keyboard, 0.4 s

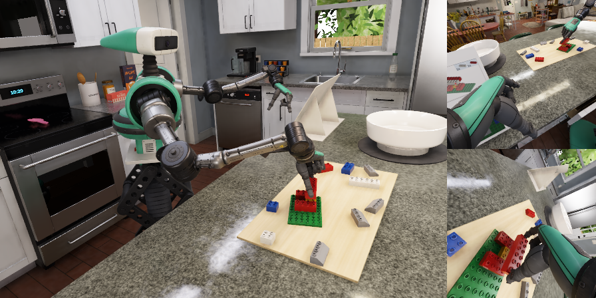R 239 466 844, 27 96 -8, 29 0 96, 63, tips 16 -7 125, 14 97 124, 7 45 62, -10 43 56, -22 42 51. L 247 386 1472, -32 87 -38, -75 1 66, 72, tips 15 12 123, 16 -106 124, 6 -43 75, -10 -40 67, -21 -39 59. Base. Camera 1468, -3 36 93, 100 7 0

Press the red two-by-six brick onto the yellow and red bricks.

R> a2 f10 s3 q1 x15 thumb 0 -1 0 index 0 -1 -1
